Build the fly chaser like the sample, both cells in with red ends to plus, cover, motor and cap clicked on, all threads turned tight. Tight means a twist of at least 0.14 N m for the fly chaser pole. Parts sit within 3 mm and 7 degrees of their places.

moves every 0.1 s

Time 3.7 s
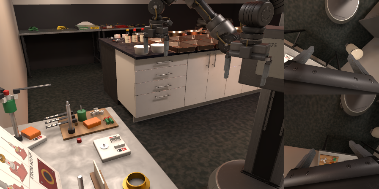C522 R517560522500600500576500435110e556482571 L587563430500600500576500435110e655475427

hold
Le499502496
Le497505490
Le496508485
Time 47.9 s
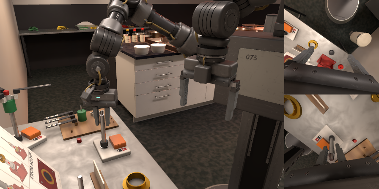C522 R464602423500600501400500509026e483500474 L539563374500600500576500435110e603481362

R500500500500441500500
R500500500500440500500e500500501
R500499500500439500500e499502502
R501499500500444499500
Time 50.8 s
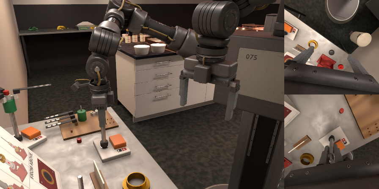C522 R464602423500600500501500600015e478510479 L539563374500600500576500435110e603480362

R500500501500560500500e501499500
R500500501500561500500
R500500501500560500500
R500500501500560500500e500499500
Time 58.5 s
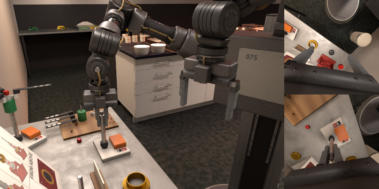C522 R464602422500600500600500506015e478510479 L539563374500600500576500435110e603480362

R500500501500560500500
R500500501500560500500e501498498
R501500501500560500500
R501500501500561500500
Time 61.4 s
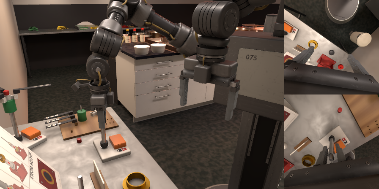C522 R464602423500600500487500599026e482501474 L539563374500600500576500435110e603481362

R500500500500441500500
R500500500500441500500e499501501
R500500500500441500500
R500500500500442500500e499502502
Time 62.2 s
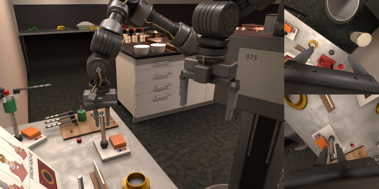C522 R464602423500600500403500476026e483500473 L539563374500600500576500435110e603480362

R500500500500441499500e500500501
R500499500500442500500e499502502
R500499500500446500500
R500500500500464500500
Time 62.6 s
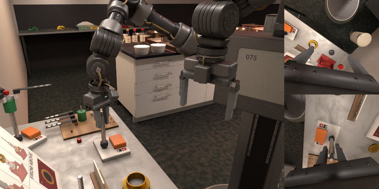C522 R464602423500600500448500415026e483500474 L539563374500600500576500435110e603481362

R501499500500485500500
hold
R500500500
R500500500500501500474
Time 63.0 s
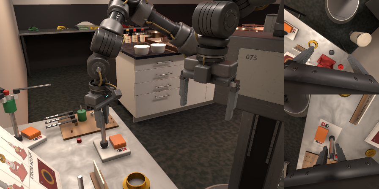C522 R464602423500600500453500412026e483500473 L539563374500600500576500435110e603481362

hold
R500499500500500500500
hold
R500500500500504500500
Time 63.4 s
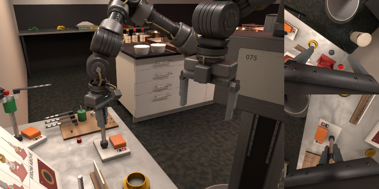C522 R464602423500600500452500412015e483500473 L539563374500600500576500435110e603481362

R500500500500523500500
R500500500500544500500e495508504
R500500500500556500500
R500500500500559500500
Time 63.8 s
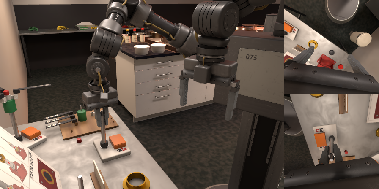C522 R464602423500600500410500456015e482502475 L539563374500600500576500435110e603480362

R500500500500559500500e495509504
R500500500500559500500
R500500500500559500500
R500500500500559500500e496509504
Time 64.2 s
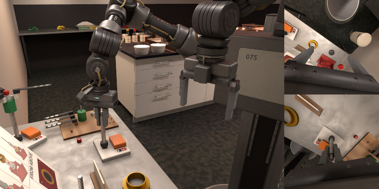C522 R464602423500600500407500537015e480505476 L539563374500600500576500435110e603480362

R499500500500559500500
R499500500500559500500
R499500500500559500500
R499500500500558500500e496509503
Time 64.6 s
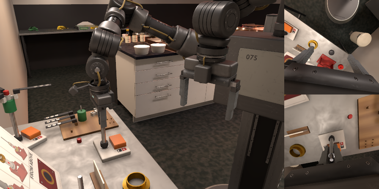C522 R464602423500600500466500594015e479508478 L539563374500600500576500435110e603481362

R499500500500558500500
R499500500500558500500
R499500500500559500500e500500500
R499500500500559500500
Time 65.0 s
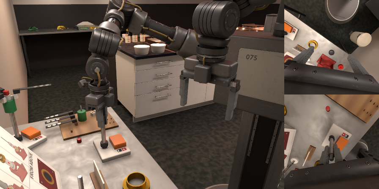C522 R464602422500600500547500588015e478511479 L539563374500600500576500435110e603481362

R499500501500560500500
R500500501500558500500e500499500
R500500501500559500500
R500500501500559500500
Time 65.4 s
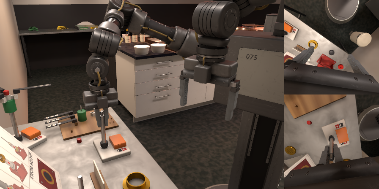C522 R464602422500600499597500524015e477510479 L539563374500600500576500435110e603480362

R500500501500559500500
R500500501500559500500e501498498
R500500501500558500500
R500500501500558500500
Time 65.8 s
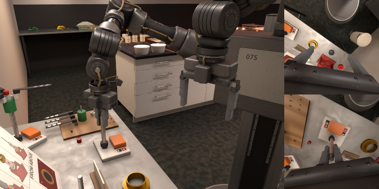C522 R464603422500600500583500444015e477511479 L539563374500600500576500435110e603480362

R500500500500558500500
R500500500500555500500
R501500500500536500500
R501500500500514500500
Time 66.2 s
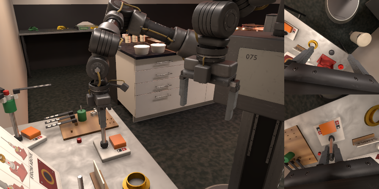C522 R464603422500600500534500406015e477512479 L539563374500600500576500435110e603480362

hold
hold
R500500500500500500511
hold
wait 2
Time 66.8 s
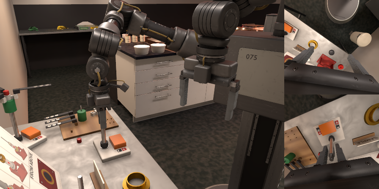C522 R464603423500600500534500406026e477512479 L539563374500600500576500435110e603480362

R501500500500496500500
R501499500500477500500
R500499500500455500500
R500499500500444500500
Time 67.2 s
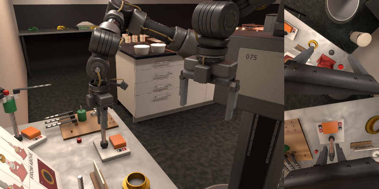C522 R464603423500600500553500415026e477511479 L539563374500600500576500435110e603480362

R500500500500441500500e502496498
R500500500500442500500
R500500500500441500500
R501500500500441500500
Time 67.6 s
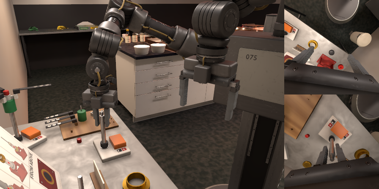C522 R464603423500600500598500482026e478508478 L539563374500600500576500435110e603481362

R501499500500441500500
R500499500500442500500e503494497
R500500500500442500500
R500500500500441500500
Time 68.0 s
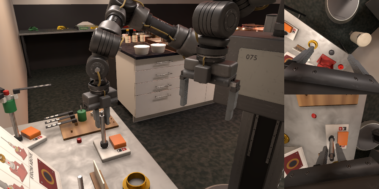C522 R464603423500600500572500569026e480505477 L539563374500600500576500435110e603481362

R500500500500442500500
R501499500500441500500
R501499500500441500500e503494496
R500500500500442500500
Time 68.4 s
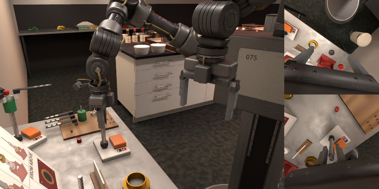C522 R464602423501600500497500600026e482502474 L539563374500600500576500435110e603480362

R500500500500441500500
R500500500500441500500e501499499
R500499500500442500500
R500500500500442499500e500500501
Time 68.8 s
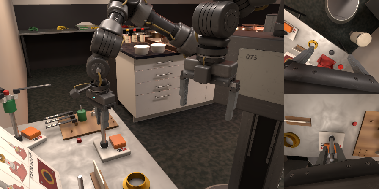C522 R464603423500600501431500572026e482501473 L539563374500600500576500435110e603481362

R500500500500441499500e499501502
R500500500500441500500
R500500500499441500500e500500501
R500499500499441500500e499501502
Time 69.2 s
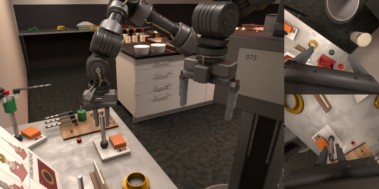C522 R464603423500600501401500486026e483500473 L539563374500600500576500435110e603481362

R500500500500442500500
R500500500500441500500e499502500
R501500500500445500500
R500500500500464500500e499502502
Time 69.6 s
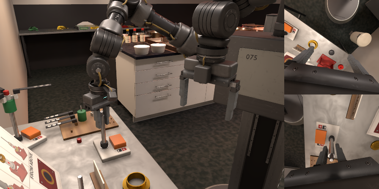C522 R464603423500600500442500418026e482501474 L539563374500600500576500435110e603481362

hold
hold
hold
R501500500500500500474
hold
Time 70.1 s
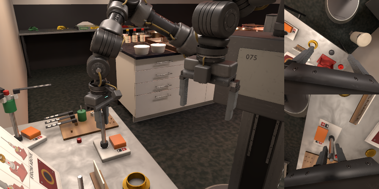C522 R464603423500600500453500412026e482501474 L539563374500600500576500435110e603480362

hold
hold
hold
hold
R500500500500513500500
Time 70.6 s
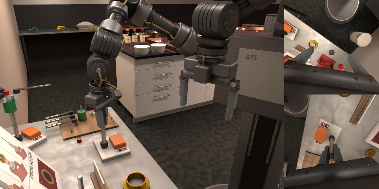C522 R464603423500600500453500412015e482501474 L539563374500600500576500435110e603480362

R500500500500536500500
R500500500500554500500
R500500500500559500500
R500500500500561500500e495509505
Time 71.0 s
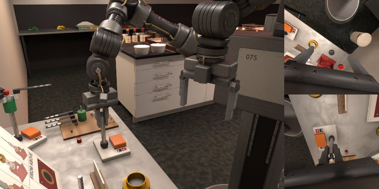C522 R464603423500600501409500458015e481503475 L539563374500600500576500435110e603481362

R500500500500561500500
R500500500500561500500
R500500500500561500500e495510504
R500500500500561500500
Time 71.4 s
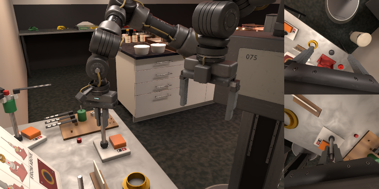C522 R464603423500600500409500542015e479507476 L539563374500600500576500435110e603480362

R500500500500562500500
R500500500500561500500
R500500500500561500500e496509504
R500500500500561500500
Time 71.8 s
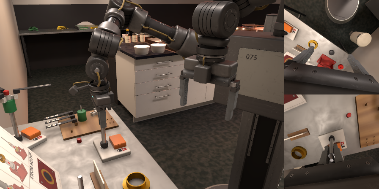C522 R464603423501600500473500596015e478510478 L539563374500600500576500435110e603480362

R500500501500562500500
R500500501500561500500e501499500
R500500501501561500500
R500500501501561500500
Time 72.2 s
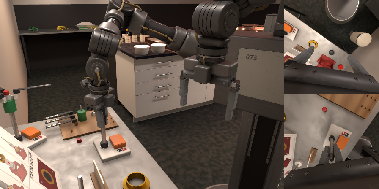C522 R464603423500600500547500588015e478511479 L539563374500600500576500435110e603481362

R500500501500562500500e500499500
R500500501501561500500
R500500501501561500500
R500500501500557500500e500500500
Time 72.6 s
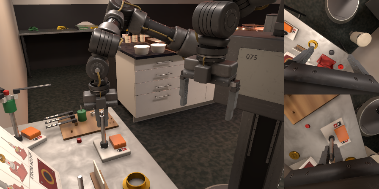C522 R464603423500600499598500521015e477511479 L539563374500600500576500435110e603480362

R500500501501551500500
R500500500501542500500
R500500501500535500500
R500500501500526500500
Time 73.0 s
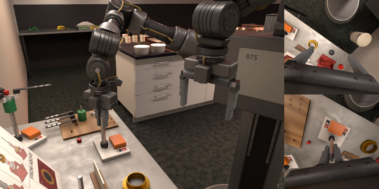C522 R464603423500600500589500454015e477511479 L539563374500600500576500435110e603480362

R501500501501519500500
R500500500500512500500
R500500500500506500500
hold
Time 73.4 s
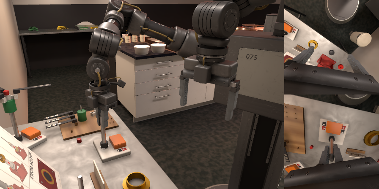C522 R464603423500600500576500435015e477512479 L539563374500600500576500435110e603480362

hold
R500500500500500500539
hold
hold
hold
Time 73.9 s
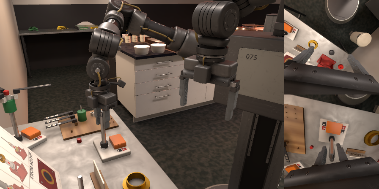C522 R464603423500600500576500435039e477512479 L539563374500600500576500435110e603480362

hold
hold
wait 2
R500492500
R500479500
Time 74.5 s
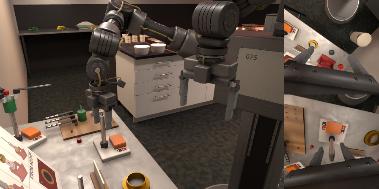C522 R464603423500600500576500435054e477511479 L539563374500600500576500435110e603480362

R501467500e512475501
R501460500e515470501
R496464508
R487476521
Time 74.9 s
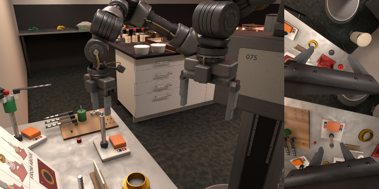C522 R464588424500600499576500435054e482501481 L539563374500600500576500435110e603480362

R477489537e507492525
R470498548e508493529
R467502554e507497531
R467504556
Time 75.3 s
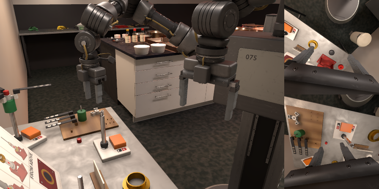C522 R454585439500600499576499435054e485499493 L538563374500600500576500435110e603481362

R466508555
R465512555501500500500
R466517554
R468521552
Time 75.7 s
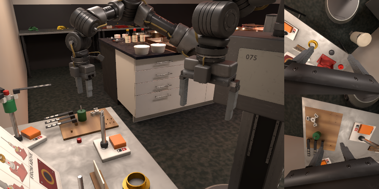C522 R439590464501600499576499435054e485505504 L539563374500600500576500435110e603481362

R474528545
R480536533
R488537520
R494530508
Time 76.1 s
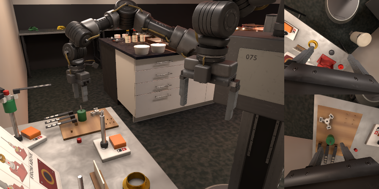C522 R430603479501600500576499435054e482513508 L539563374500600500576500435110e603481362

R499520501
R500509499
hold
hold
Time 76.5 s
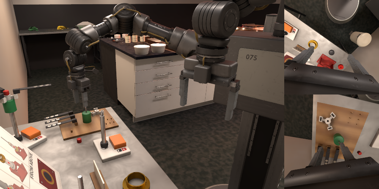C522 R430608479500600500576500435054e481516508 L539563374500600500576500435110e603481362

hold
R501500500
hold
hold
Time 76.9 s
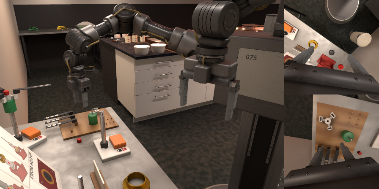C522 R430609479500600500576500435054e481516508 L539563374500600500576500435110e603481362

R510491493500489500500
R520483487500477500500
R526480484500470500500
R526484485500469500500
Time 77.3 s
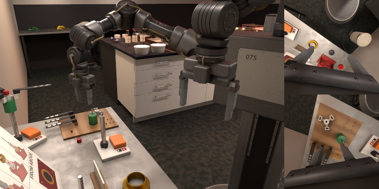C522 R436603475500600500590500457054e483512510 L539563374500600500576500435110e603481362

R519497488500476500500
R512510492500485500500
R506518497500493499500
R502517499
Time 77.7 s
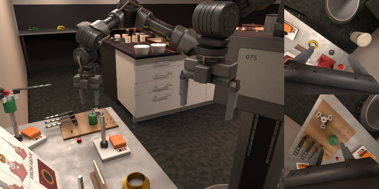C522 R442605471500600500598500481054e484511511 L539563374500600500576500435110e603481362

R500511500500500500500
R500505499
hold
hold
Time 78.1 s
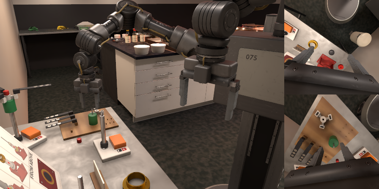C522 R442609471500600500598500481054e483513510 L539563374500600500576500435110e603481362

hold
R504510498
R507522496
R505531497
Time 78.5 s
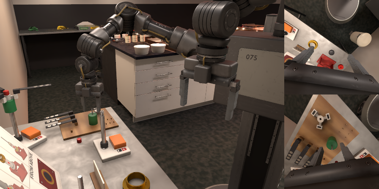C522 R444613471500600500598500481054e482515510 L539563374500600500576500435110e603481362

R502532499
R500527500
R500519500
R500510500
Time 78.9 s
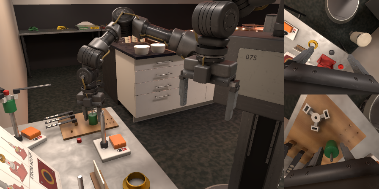C522 R444625470500600500598500481054e480520508 L539563374500600500576500435110e603481362

hold
hold
R501500500
R501500500500500500460
R500500500500500500460
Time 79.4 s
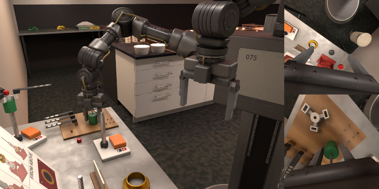C522 R444625470500600500598500481045e479521508 L539563374500600500576500435110e603481362

R500500500500500500460
R500500500500500500460
R500497499
R501482497500499500500
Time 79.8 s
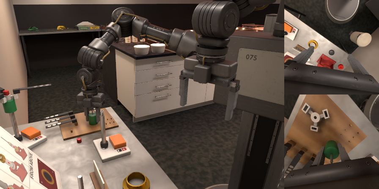C522 R444624470500600500598500481039e479521508 L539563374500600500576500435110e603481362

R504464492
R509451480500498500500
R515447468500497500500
R518450459500497500500
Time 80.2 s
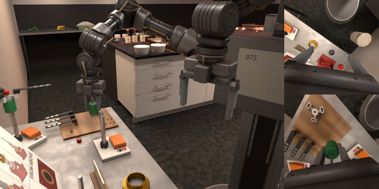C522 R448605461500600500599500484039e483511506 L539563374500600500576500435110e603481362

R519454454500497500500
R521458452500496499500
R522460451500496499500
R523461448500496500500
